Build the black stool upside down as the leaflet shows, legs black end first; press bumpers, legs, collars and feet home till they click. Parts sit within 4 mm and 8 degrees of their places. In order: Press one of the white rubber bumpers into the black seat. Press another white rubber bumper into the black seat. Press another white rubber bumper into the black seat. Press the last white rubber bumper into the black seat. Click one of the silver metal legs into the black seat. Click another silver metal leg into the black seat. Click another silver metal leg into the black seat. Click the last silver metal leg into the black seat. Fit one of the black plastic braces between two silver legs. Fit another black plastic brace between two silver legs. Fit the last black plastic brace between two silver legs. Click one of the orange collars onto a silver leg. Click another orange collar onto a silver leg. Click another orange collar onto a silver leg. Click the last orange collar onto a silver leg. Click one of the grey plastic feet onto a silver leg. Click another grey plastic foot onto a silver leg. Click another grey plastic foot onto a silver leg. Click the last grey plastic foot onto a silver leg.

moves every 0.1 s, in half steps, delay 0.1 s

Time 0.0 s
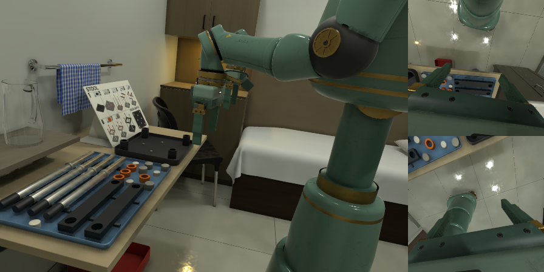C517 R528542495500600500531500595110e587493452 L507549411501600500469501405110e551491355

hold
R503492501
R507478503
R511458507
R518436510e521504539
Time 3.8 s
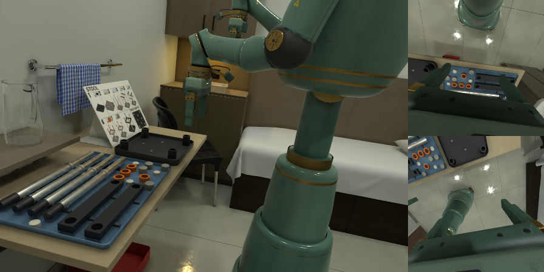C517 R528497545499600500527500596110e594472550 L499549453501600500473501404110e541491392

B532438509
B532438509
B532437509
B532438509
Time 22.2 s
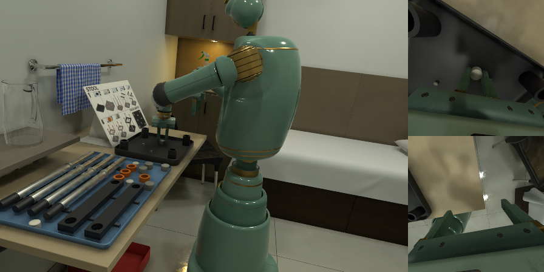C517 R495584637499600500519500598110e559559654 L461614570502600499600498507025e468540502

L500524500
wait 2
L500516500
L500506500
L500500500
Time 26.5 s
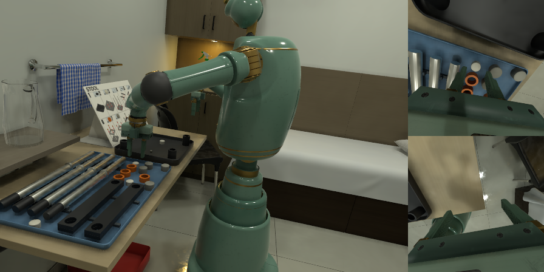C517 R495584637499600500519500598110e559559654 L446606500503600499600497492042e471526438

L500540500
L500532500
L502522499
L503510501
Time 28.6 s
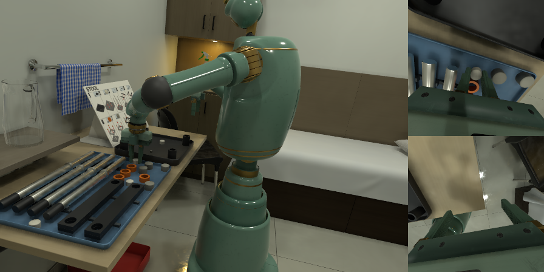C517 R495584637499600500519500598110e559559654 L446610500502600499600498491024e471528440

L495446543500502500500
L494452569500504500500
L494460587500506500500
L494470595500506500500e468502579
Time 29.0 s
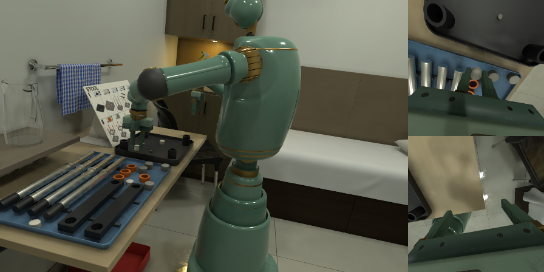C517 R495584637499600500519500598110e559559654 L445599509502600499599498490024e466524445

L493480597500504500500
L494494599500504500500
L492504600501506502500
L492512596501506502500
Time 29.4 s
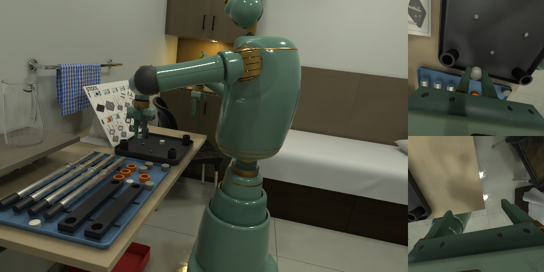C517 R495584637499600500519500598110e559559654 L442595531503600498599497486024e459524465

L494518587503504501500
L496526572503504501500
L497530553
L497526534
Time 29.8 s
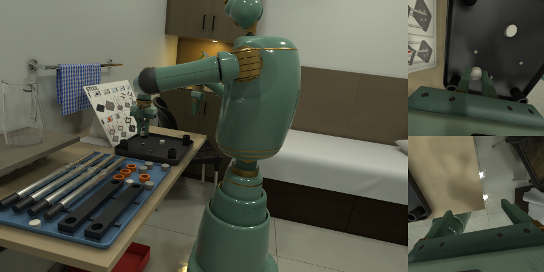C517 R495584637499600500519500598110e559559654 L440599550503600499598497482024e459527484

L499520517
L499512505
hold
hold
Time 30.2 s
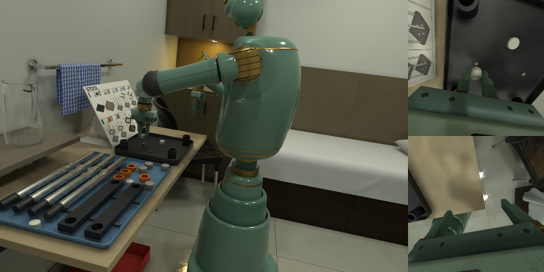C517 R495584637499600500519500598110e559559654 L440604555503600499598497482024e460530490

L502498499
L502500499
L501510502
L501520506500502500500
L502528508
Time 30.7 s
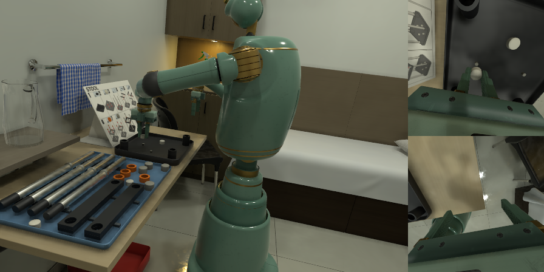C517 R495584637499600500519500598110e559559654 L440605555502600499598497482024e461530490

L502532508
L500526504501500502500
L500518500
L502512499
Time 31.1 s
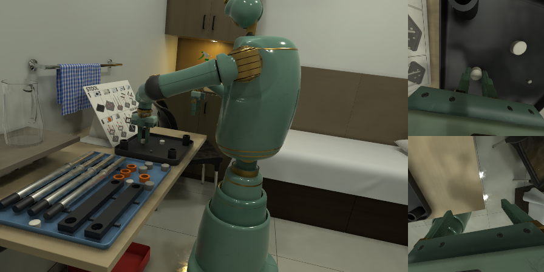C517 R495584637499600500519500598110e559559654 L440611557502600499598498481024e462534493

L502508499
L500508500
hold
hold
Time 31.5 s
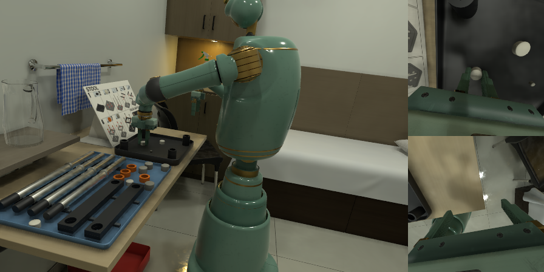C517 R495584637499600500519500598110e559559654 L440613557502600499598498481024e463535494

hold
hold
L500502500
L500506500
L500512500
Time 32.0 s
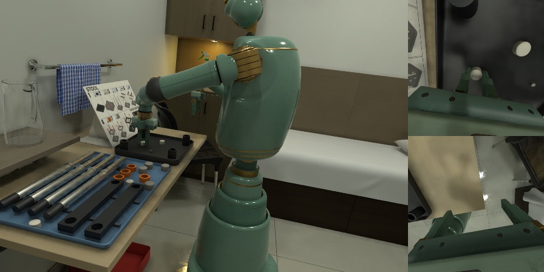C517 R495584637499600500519500598110e559559654 L440614557502600499598498481025e463535494

L500518500
L500522500
L500524500
hold
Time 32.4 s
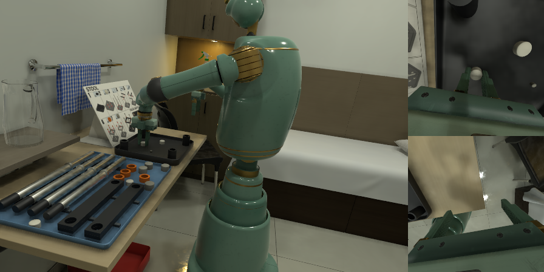C517 R495584637499600500519500598110e559559654 L440614557502600499598498481025e463535494

hold
L500514500
L500504500
L500498500
L500492500
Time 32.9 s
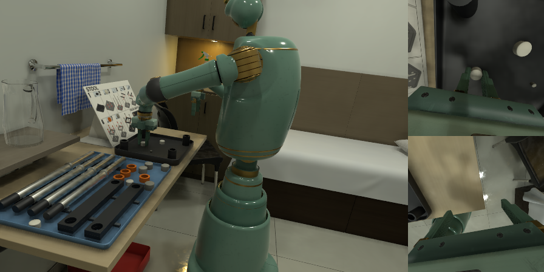C517 R495584637499600500519500598110e559559654 L440614557502600499598498481025e463535494

hold
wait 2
L501494502
L501498502500500500517
L502500499
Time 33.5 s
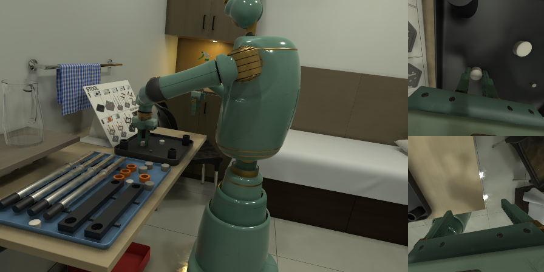C517 R495584637499600500519500598110e559559654 L440614557502600499598498481025e463535494

hold
hold
L500498500
L500492500
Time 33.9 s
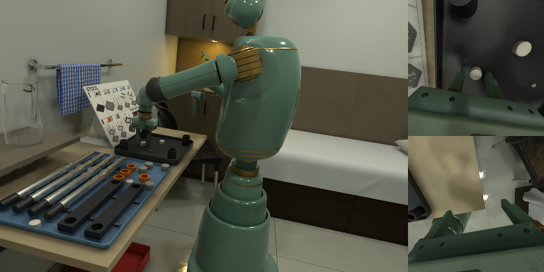C517 R495584637499600500519500598110e559559654 L440614557501600499598499481042e463535494

L502482499
L502462499e491486489
L501444497e489478486
L498438485e484466477
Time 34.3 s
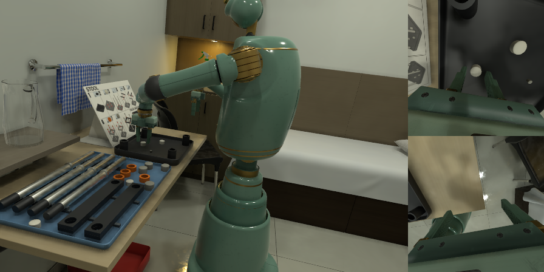C517 R495584637499600500519500598110e559559654 L440609557501600500598499481042e462533492

L493436469e481460465
L490450443497500499500e484466446
L484464419494500501496e487472431
L481480402493502500500
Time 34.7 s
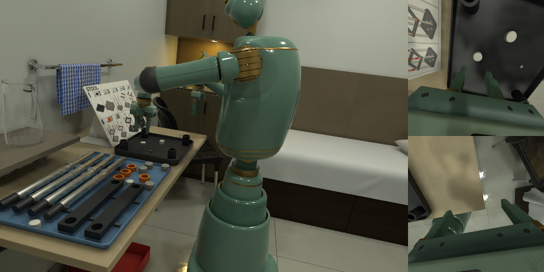C517 R495584637499600500519500598110e559559654 L438596550501600499598499481042e458525484

L477488395493502500500
L476492393491500501500
L478498392491500501500
L478502392491502501500
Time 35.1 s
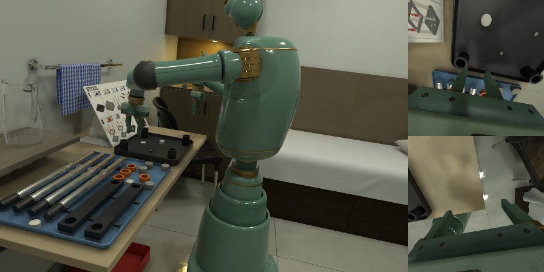C517 R495584637499600500519500598110e559559654 L434593528500600494598499480038e458520466

L478502392491502501500
L477500391492500502500
L478502392490500503500
L477502395489502502500
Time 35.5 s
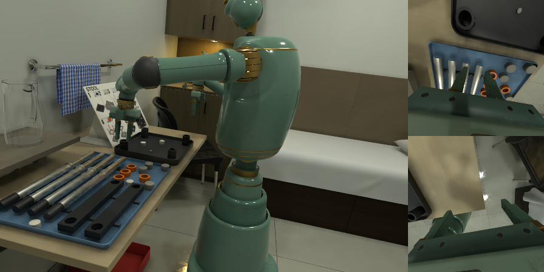C517 R495584637499600500519500598110e559559654 L430593504499599488598499479038e462517450

L478502392491502501500
L478500392492500502500
L479500394492500502500
L479500394489500502500
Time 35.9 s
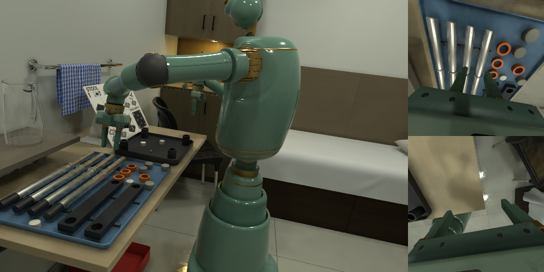C517 R495584637499600500519500598110e559559654 L425594480497598482598499478038e468514438

L479500394489502502500
L479500394492502502500
L478500392492500502500
L479502394492500502500
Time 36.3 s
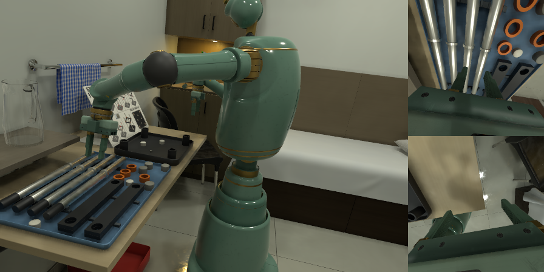C517 R495584637499600500519500598110e559559654 L420594456496597477597499477038e475512429

L480502396492500502500
L479500394490502503500
L479500394490502503500
L479500394492500502500
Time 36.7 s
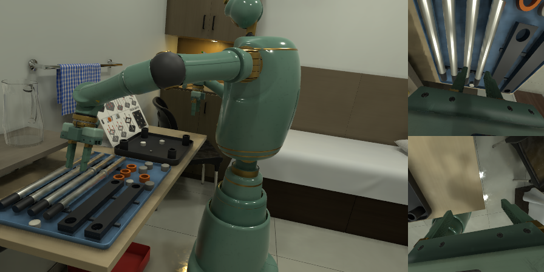C517 R495584637499600500519500598110e559559654 L416594433494596471597499477038e479512424

L480500396492500502500
L479504398492502502500
L480510405492502502500
L483522421492500502500
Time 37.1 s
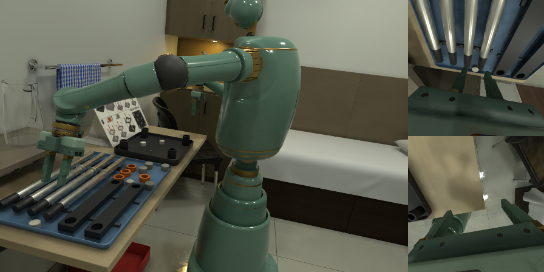C517 R495584637499600500519500598110e559559654 L411595409493594466597499476038e480514423

L486534438494500501500
L491534461
L497526479497500502500
L498514492
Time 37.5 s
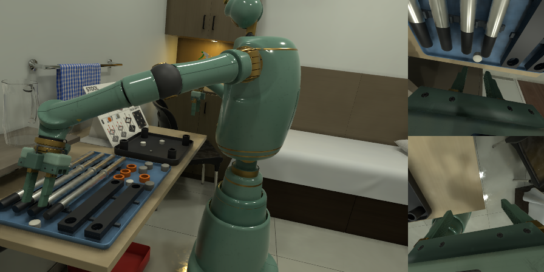C517 R495584637499600500519500598110e559559655 L408601395492592462597499476038e477520428

hold
hold
hold
L503516501501496502503
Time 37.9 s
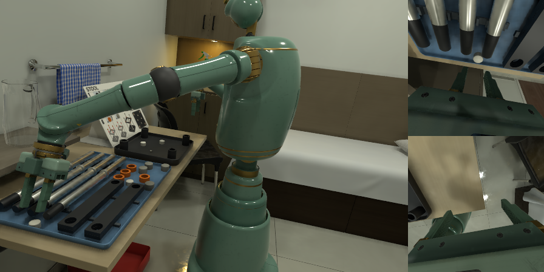C517 R495584637499600500519500598110e559559655 L408603394491592461597499476038e476522429

L503532501501490502500
L500540500500490500500
L500540500
L501532502
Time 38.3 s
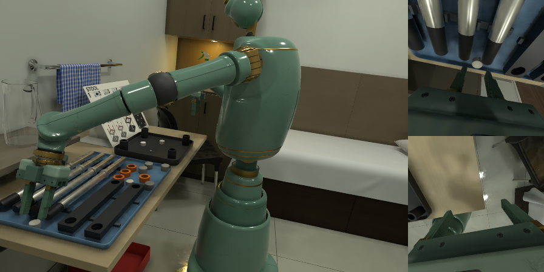C517 R495584637499600500519500598110e559559655 L408609394493592461598500481041e474527435

L503522501
L502512499
hold
hold
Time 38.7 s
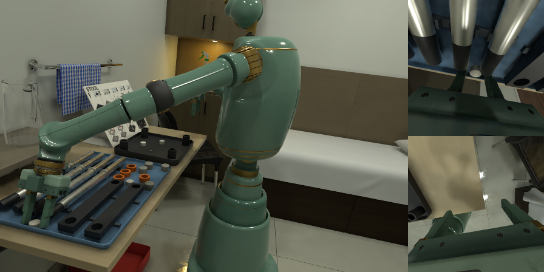C517 R495584637499600500519500598110e559559655 L408614394493592461598500481041e472532440

L501498502500498500460
hold
hold
hold
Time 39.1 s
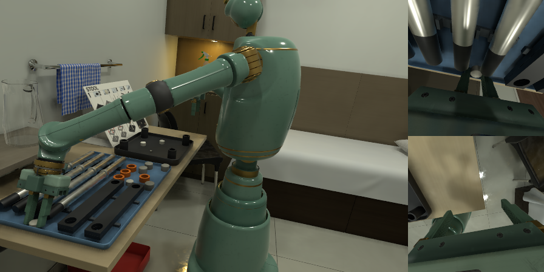C517 R495584637499600500519500598110e559559655 L408614394493592461598500482024e472532441

hold
hold
L499488498
L499476498
L499458503
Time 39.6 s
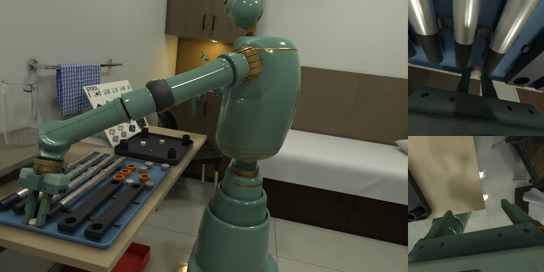C517 R495584637499600500519500598110e559559655 L408613394493592461598500482023e472531440

L502446508
L507448528500500500500
L514458550
L521470574500500500500
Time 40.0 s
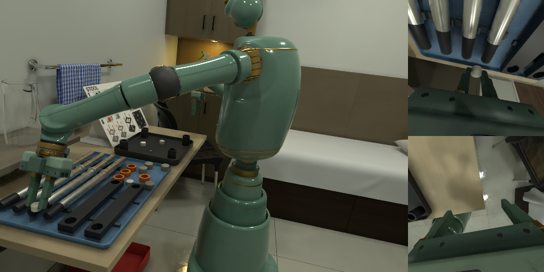C517 R495584637499600500519500598110e559559654 L409602398493592461598500482023e476521430

L525480592500500500500
L526486599500500500500
L528486602
L528486602
